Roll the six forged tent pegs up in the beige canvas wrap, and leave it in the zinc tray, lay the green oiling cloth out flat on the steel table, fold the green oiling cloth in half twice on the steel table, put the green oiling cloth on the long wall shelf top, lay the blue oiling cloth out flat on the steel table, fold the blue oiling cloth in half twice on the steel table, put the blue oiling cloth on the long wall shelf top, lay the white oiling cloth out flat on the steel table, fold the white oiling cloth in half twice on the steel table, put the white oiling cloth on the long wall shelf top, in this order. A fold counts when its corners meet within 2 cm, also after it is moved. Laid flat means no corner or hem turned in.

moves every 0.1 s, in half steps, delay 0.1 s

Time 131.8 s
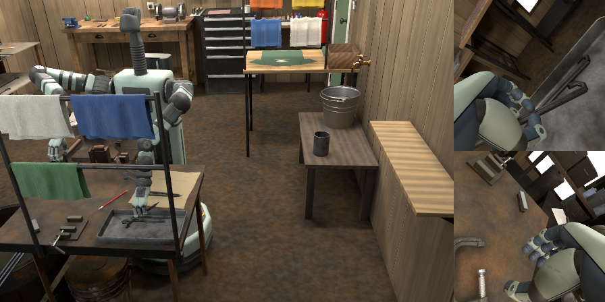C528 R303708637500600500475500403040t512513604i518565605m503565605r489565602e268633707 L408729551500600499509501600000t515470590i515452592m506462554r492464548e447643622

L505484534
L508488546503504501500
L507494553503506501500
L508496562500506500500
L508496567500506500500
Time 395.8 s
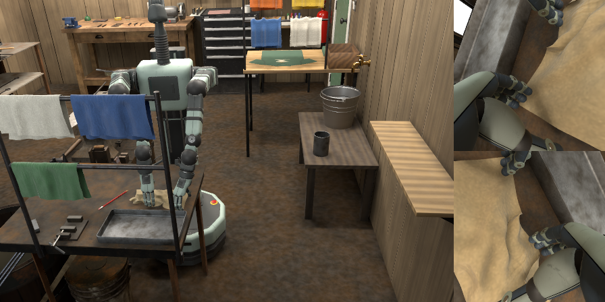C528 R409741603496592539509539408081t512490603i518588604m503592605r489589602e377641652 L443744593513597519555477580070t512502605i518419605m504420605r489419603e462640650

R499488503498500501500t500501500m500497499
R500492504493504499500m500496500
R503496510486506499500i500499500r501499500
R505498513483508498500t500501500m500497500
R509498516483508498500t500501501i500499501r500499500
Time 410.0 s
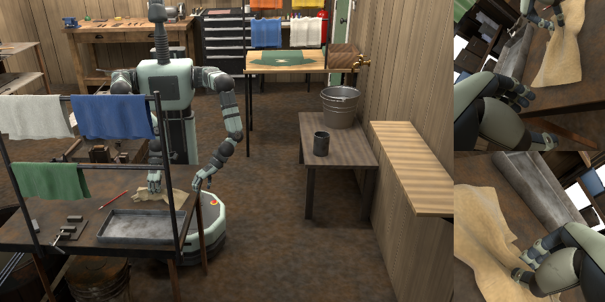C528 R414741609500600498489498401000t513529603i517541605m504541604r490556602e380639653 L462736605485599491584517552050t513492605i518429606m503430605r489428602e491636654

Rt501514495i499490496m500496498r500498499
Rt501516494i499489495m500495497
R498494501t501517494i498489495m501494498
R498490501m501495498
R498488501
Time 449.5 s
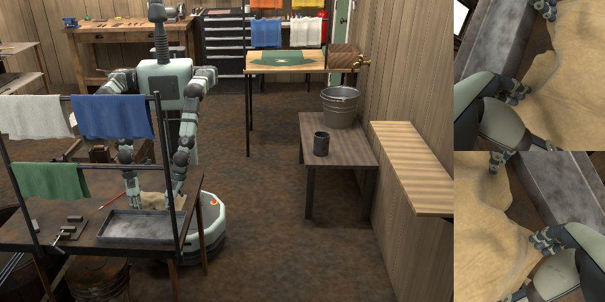C528 R396742596502594535515535407081t513491603i518588604m503589605r489589602e363644650 L434744591510597523555475580080t512507604i518415606m503414605r489414603e458644650

R498506504 Lm500496500
hold
Rm499503499
hold
hold
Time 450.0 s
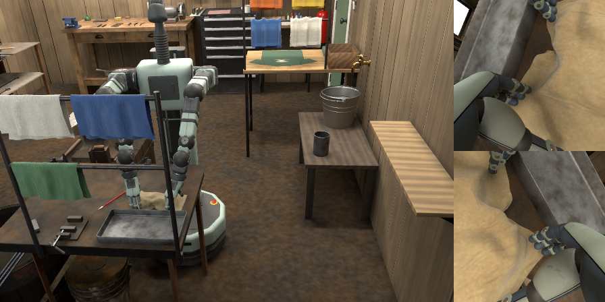C528 R395742596502594535515535407081t513491603i518588604m503589605r489589602e363644650 L434744591510597523555475580080t512507604i518415606m503414605r489414603e458644650

Rm499503500
R498504504 Lm500497500
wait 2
Lm500498500
Rm499503501
Lm500498501
hold
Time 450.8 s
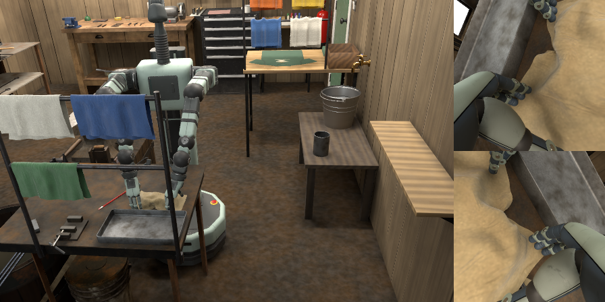C528 R396742596502594535515535407081t513491603i518588604m503589605r489589602e363644650 L434744591510597523555475580080t512507604i518415606m503414605r489414603e458644650

hold
hold
Lm500498500
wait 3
Rm500504499 Lm500498499
hold
hold
R498504504 L500502504
R498500504 L500498504m500499500
R498494504 L502492503i500499499m500499500
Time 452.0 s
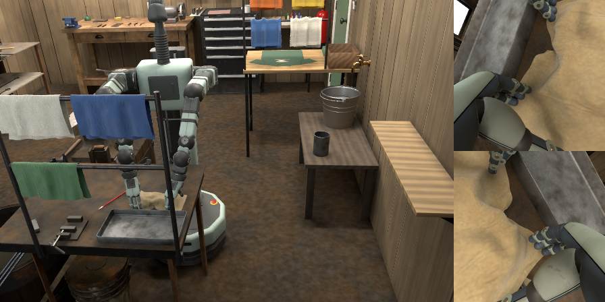C528 R395742596502593535515535407081t513491603i518588604m504589605r489589602e363644650 L434744591510597523554475580080t512507604i518415606m503413605r489414603e458644650

R498486504 L501486502
R499478503m499501500 L499480503t500501500i500498499r500499500
R500476504m500498500 L500478504t501500500i500497499m500501500
R501482506497502499500m500497500 L500482504498500501500t500501500i500496499m500500501r500499500
R503488505495502498500t500502501i500498501m500494500r500498500 L500488504498498504500t501500500i500497499m500501500
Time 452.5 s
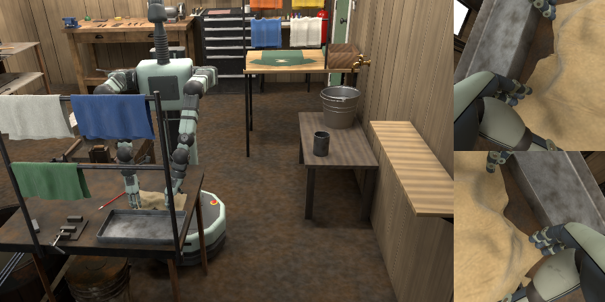C528 R395738596502593536514535408081t512490603i518588604m503591605r489589602e362641650 L434740591510597524554474580080t513507604i518417606m503413605r489413603e458640650

R505494509490502499500t500499500i499500500m500499500r500501500e487498501 L500492512494496506500t500501500i500496499m500499501r500498500
R506496515487504498500t500502501i500499501m500497501r500499500 L499494519492496507500i500499499m500501500r501500500
R508498523485506497500t500499500i500501500m500502501r500501500 L497492527491496505500t500502499i500498499m500498500r500499500
R513498527485506497500t500501500i500500501m500501500 L497494531490496506500t500499500i499500500m500501500r500501500
R516498528485504497500t500498500i500501500m500502500r500502500 L498496533491496508500t500502500i500497500m500498500r500498500
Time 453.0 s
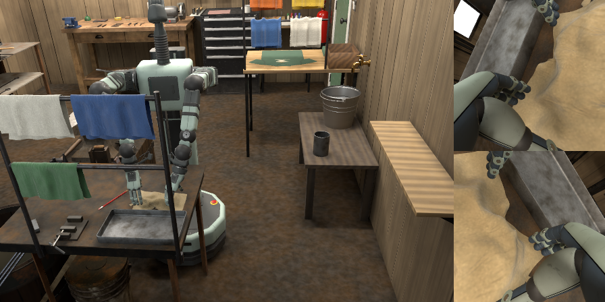C528 R398737600505597524511524403081t512490604i518588605m503589606r489589602e357637651 L433738596504598517553483583081t513509604i518413605m503413605r489412603e460633652

R515498526483504498500 L499498531491494508500t500498501i500500501m500502500r500500499
R513500523485506497500 L499498526491494508500t500501500i500499500m500498500r500499500
R508502518485506497500 L497500523492496507500t500501500r500498500
R504506516485504497500 L498506517491496505500t500502499r500498500
R503514514486504499500 L499512514491496505500
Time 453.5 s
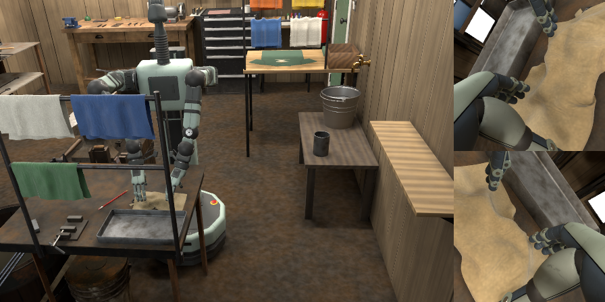C528 R401737604508599511507510401081t512489603i518589604m503590606r489590602e356636652 L433738601498600510550493586081t513509604i518411604m503411605r489410602e461629652

R504520511486504499500 L498518513491496505500
R503522510486502499500 L499518510491498505500
R501520506490502499500 L499518507493498504500
R500518504 L500516504
R499514503 L501514502
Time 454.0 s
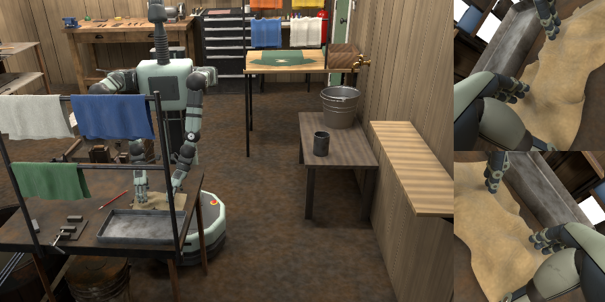C528 R401743606509600500505499400081t512489603i518589604m503590606r489590602e356639651 L432743603493600502547501588081t513510603i517411604m503411605r489410602e462632651

R499514503 L500514500
R501514502 L500512500
R501512502 L499510503
R501508502 L499506503
L501504502
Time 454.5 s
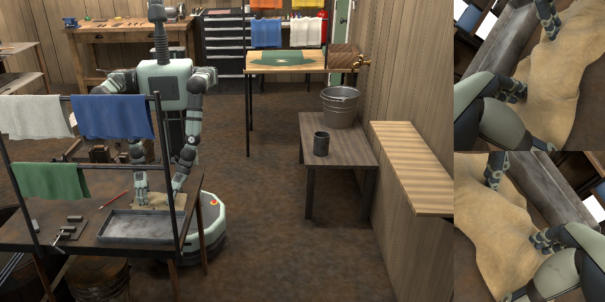C528 R401746606509600500505499400081t512489603i518589604m503590605r489590602e357643650 L432746603493600503547501588081t513510603i517411604m503411605r489410602e462636651

R499504503
hold
R499504503
Rm500499500
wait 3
Lm499500500
hold
hold
Lt500498501i500502501m500503500r500503500
Rt500502501i500499501m500497501r500498500 L499500503500500500500
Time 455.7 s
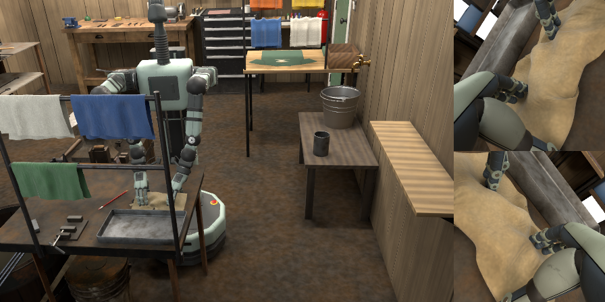C528 R401746606509600499505498400081t512489603i518589604m503590605r489590602e357643650 L433747603493600502547501588081t513510603i517411604m503410605r489410602e462636651

Rt500501500i500499500m500498500r500499500
R500504504500500500500t500501501m500497501r500499500 Lt500497501m500503501r500501500
Rm500497501 L501500502500500500500t500495501i500501500r500504500
Rt500501501i500502500r500498500 Lt500485503i500507502m500505501r500505500
Rr500499500 L499502503498500501500t501470502i500515503m500509501
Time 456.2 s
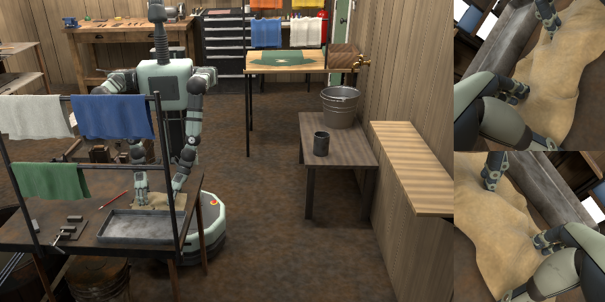C528 R401746606509600498505497400081t513491604i518585606m503589605r489589602e357643650 L433747603493600501547502588078t513505605i517415606m503413605r489415602e462636651

Rt500506502i500498501r500497500 L499502503t502456496i500522502m500514500r500502500
R500504504500500500500t500515503i500493502m500494501r500494500 Lt502458493i500521501m500512500r500502500
R500504504t500523504i500488503m500492501 Lt502468490i500516498m500509499r500503500
Rt501527502i499486502m500490501 L499504503498500501500t502476485i500525491m500520496r500506500
R498504501500500500500t501532500i499484501m500490500r500498500 Lt501484490i500522494m500516497r500507500
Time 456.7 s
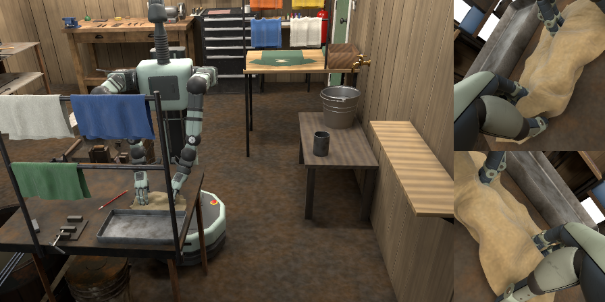C528 R402746606509600497505497400068t512501606i518579607m503584606r489582602e358643650 L433746603492600500547503588026t515468603i517430608m503430605r489420602e462636651

Rt501528498i499486500m500491500 L500506504t499495496i500516497m500507499
Rt502531495i500486499m500491499r500497500 Lt497506501i500509498m501501500r500508500
Rt502531494i500486498r500497500 Lt496519502i501499499m500494501r500505500
Rt502527493m500493499r500496500 Lt496524502i501494499m500490501r500501500
Rt502528487i500475493m500477498r500494500 Lt497523501i501490500r500498500
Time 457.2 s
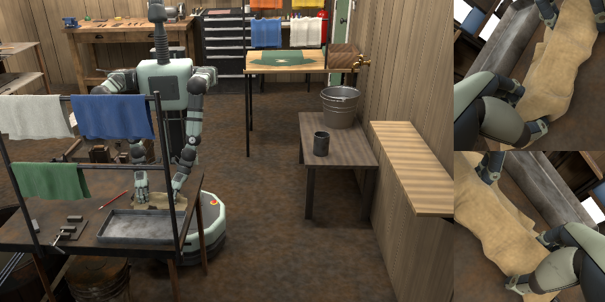C528 R401746606509600498505497400033t513524606i517566607m504573605r489579602e357643650 L432747603492600500547504588033t514479603i518434605m503434605r490430602e462637650

Rt501518492i500479495m500478498r500491500 Lt498520500i500495500
Rt501510496i500484497m500483499r500489500 Lt498515499m500499500
Rt500503499i499492498m500494500r500489500 Lt499510499i500501500
Rt501500500i499497500m500499501r500489500 Lt500505499
Rt500498500i499500500m500501500r500495500 Lt501495501i500503500m500503500r500502500
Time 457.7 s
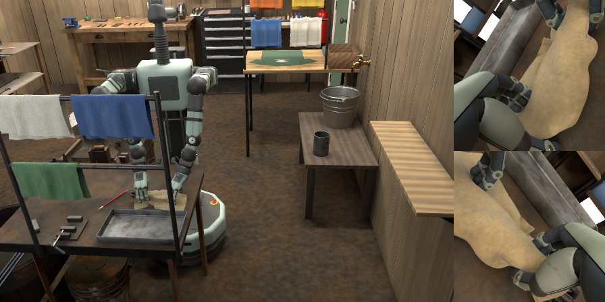C528 R401746606509600496505496400015t513528603i518555605m504556604r489565602e357643650 L432747603492600500547504588063t511503603i518428605m503427605r489428602e462637650

Rt500489501i500509501m500510501r500505501 Lt501492501
R500504504t500478501i500520501m500519501r500515501 Lt501492501
Rt500476501i500522500m500520501r500515500
Rt500478500i500517499m500517500r500511499 Lt501493500
Rt500482498i500507499m500512499
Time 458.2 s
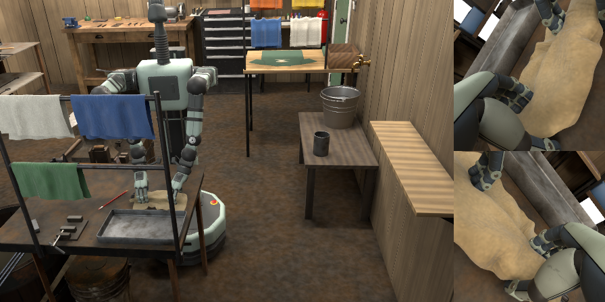C528 R401746606509600497505496400049t513511605i517572606m503572606r489574603e357643650 L433747604492600500547503588056t512499604i518430605m503430605r490430602e462636651

Rt500487498 Lt501493500
Rt500492498i500499500 Lt501490500i500505500m500503500r500503500
Rt500501500 Lt502475498i499514499m500508499r500507500
Rt500506501m500500501 Lt503466493i499519496m500511498r500507500
Rt500508501i500497500m500496501r500497500 Lt503468492i500519496m500511498r500508500
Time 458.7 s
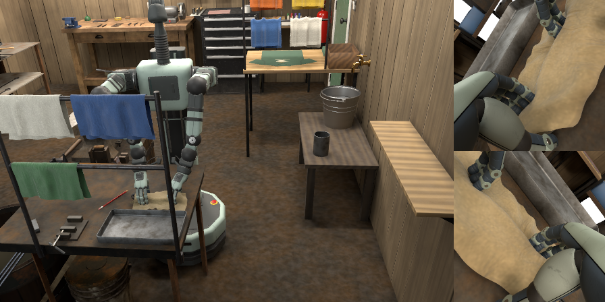C528 R401747606509600497505496400075t513494603i517579605m504583604r489579602e358643650 L433747604493600500547503588033t513482604i517439605m503435604r490434602e462637651

Rt500508501m500494501 Lt501484495m500509499r500508500
Rr500498500 Lt499494499i500510499m500505501r500508500
Ri500499500m500499500r500498500 Lt498498500i500509499m500502501r500507500
Rt500511501i500495500m500498500r500496500 Lt498499500r500505500
Rt501525499i500487500m500494500r500496500 Lt498501500i500505499m500498500r500499500
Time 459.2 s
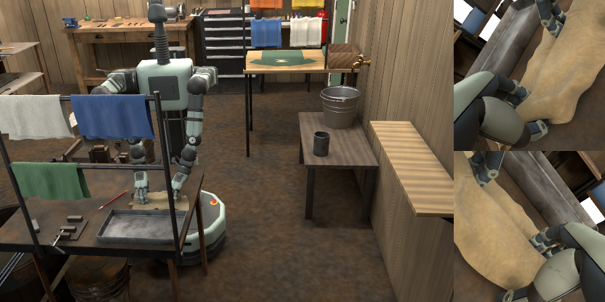C528 R401746606509600497505496400066t513500604i517576605m504580605r489576602e357643650 L433747603492600500547504588019t515474603i517441605m503445604r490445602e463637650

Rt503540493i500479498m500489499r500497500 Lt498505501i500499500m500494501r500493500
Rt503539491i500480497m500488499r500496500 Lt498508501i500495500m500492501r500490500
Rt502527493i500482497m500488499r500493500 Lt499507501i501494501m500493501r500491500
Rt501510497i500487498m500491500r500491500 Lt499508500
Rt500504499i500490499m500494500r500489500 Lt499508500i500498500
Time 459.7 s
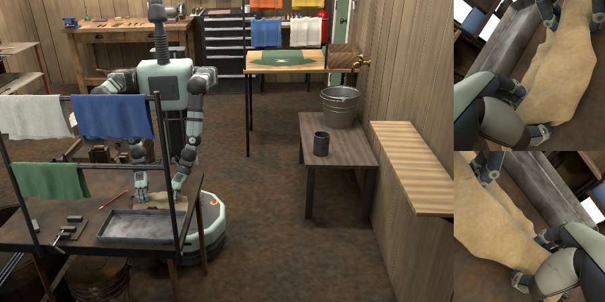C528 R401746606509600497505496400025t513526603i518562605m504566604r489570602e357643650 L432747603492600500547504588032t513481604i518436606m503437605r489437602e462637650

Rt500501500m500497500r500488500
Rt500501500 Lt499501501i500503500m500501500r500502500
Rt500498501i499499500m500502501r500497500 Lt500494500i500504500r500506500
Rt500490501i500507501m500506501r500506500 Lt501481497i500510498m500505499
Rt500485501i500513501m500509501r500511500 Lt503469490i499517495m500509497r500505500
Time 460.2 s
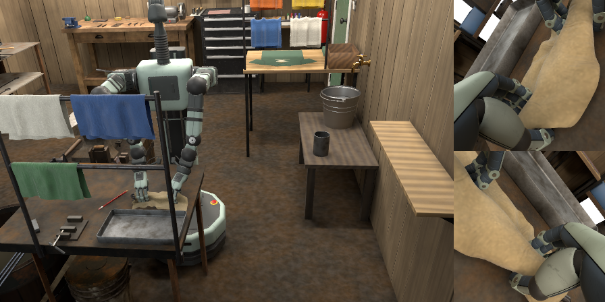C528 R401746606509600496505496400024t513523604i518558605m504562604r489560603e357643650 L432747603492600500547504588036t513485604i518437606m503437605r489438602e462636651

Rt500484501i500512500m500509501r500510499 Lm500509498r500504500
Rt500485500m500507500 Lt501487496i500511498m500505500r500504500
Rt500487499m500505500 Lt500495499i501509499m500501501r500504500
Ri500501500 Lt499499500i501508499m500499501r500503500
Rt500499500i500498500m500499500r500498500 Lt499499500i500507499r500503500
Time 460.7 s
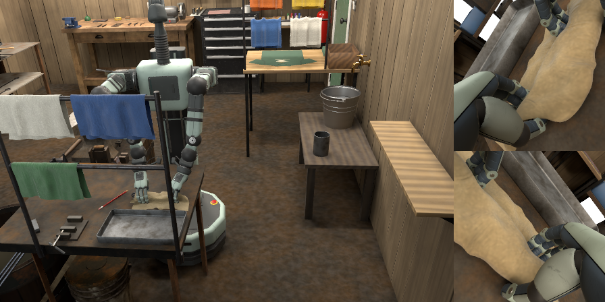C528 R401746606509600497505496400052t513507604i518572605m504572605r489572602e357643650 L433747603492600500547504588015t515470602i517441605m503446604r490445602e462637650

Rt500504501m500500501r500496500 Lt499501501i500506500r500500499
Rt501517500i500492500m500496500r500495500 Lt498505502i501500500m500498501r500497500
Rt502530495i500485498m500492499 Lt499498500i500503499m500500501r500501500
Rt502534492i500482497m500489498r500496500 Lt500488497i500508498m500503499
Rt503536486i499478494m500485497r500494500 Lt502477491i499515496m500507498
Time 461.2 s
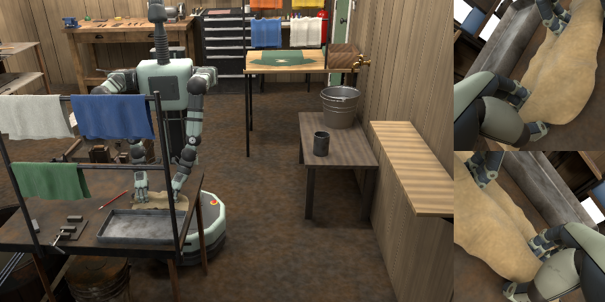C528 R401746606509600497505497400030t514522603i518561605m504567604r489568602e357643650 L432747603492600500547504588019t514474604i518441605m503445605r490446602e462637650

Rt503528487i499480494m500486498r500491500 L501502502502500499500t504466482i499522492m501510496
Rt503523490i499481495r500489500 Lt504465480i499525491m501510496
Rt502518493i500483496m500492499r501490500 L498502501r500501500
Rt501515495i500486496r501496499 Lt503475484i502522491m500509496r500502500
Rt500507498i500491498m500497500r501496499 Lt502481489i503520493m500508498r500503500
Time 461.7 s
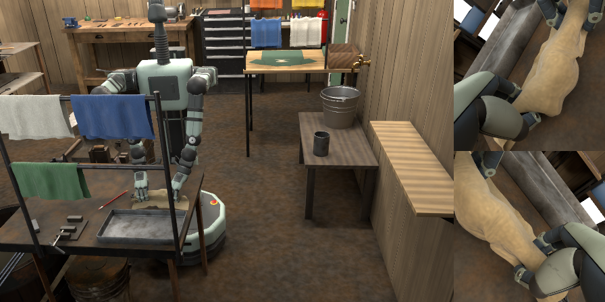C528 R401746606509600497505496400010t514533601i517555604m504555603r489560602e358643650 L432747603492600500547503588000t516459599i514446604m504450603r490448602e462637651

Rt500503500i500494499m500499501r500498499 L499502503502500499500t500485492i500518494m500507498
Rt499498501i500497500m500500501r500499500 Lt497486493i495517494r500503500
Rt499499501i500498500 Lt498484492i497519493m500507498
Ri500497500 Lt499483491
Rt500503500 Lt499482489i500520492m501508497r500501500
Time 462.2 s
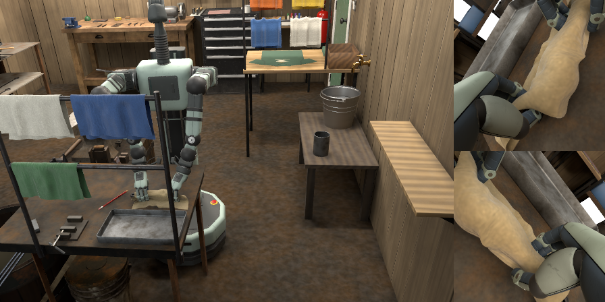C528 R401746606509600497505496400014t513528603i517554605m504555604r490558602e357643650 L432746603493600501547503588000t518458599i516446605m503452604r490452602e462636651

R499504503503500501500t500505499i500496499m500499500 Lt500481488i501521491m501509496r500502500
Rt500507498i500495498m500498500 Lt500480487i501522491
Rt500508498i500494498 Lt500479487
Rt501509498m500498500r500499500 Lt498478486i496523490m501510496
R499502503502500499500t501510497i500493498m500498500 Lt497476485m501511495
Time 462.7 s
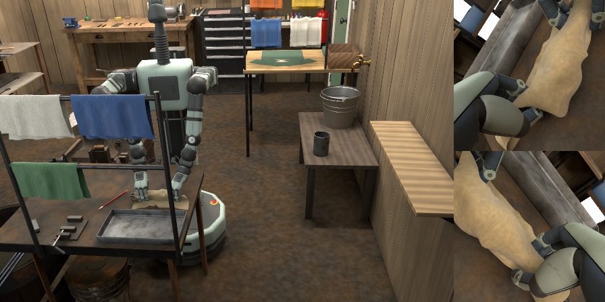C528 R401746606509600497505497400013t513528603i517553605m504554604r490558602e358643650 L433746603493600501547503588000t522458600i524447605m503452604r490455602e462636651

Rt501511496m500497499 Lt497476484i495525489
R499504503503500501500t501512496i500491498m500496499r500498500 Lt499476483r500501500
Rt500507498i500494499m500498500r500499500
Rt500502500i500497500m500499501 Li502525488
Ri500496499m500499500
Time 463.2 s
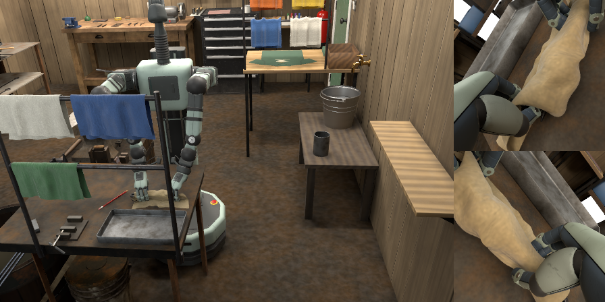C528 R401746606509600498505498400012t513529603i518553605m504554604r490557602e358643650 L433746603493600501547503588000t520456599i515447605m504454604r490455602e462636651

Rm500498500
Rt500505499i500495499
Rt500507498m500498500r500499500
R500504504t500508498i499494499
Rt500509497i499493498m500497499
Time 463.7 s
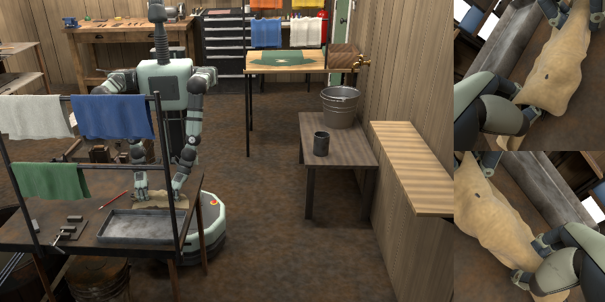C528 R401746606509600498505498400013t513528604i518552605m504553605r490557602e358643650 L433746603493600501547503588000t521456599i517447605m505454604r490456602e462636651

Rt501511496r500498500
Rt501510497
Rt500504499i500496499m500498500r500499500
Rr500499500
hold
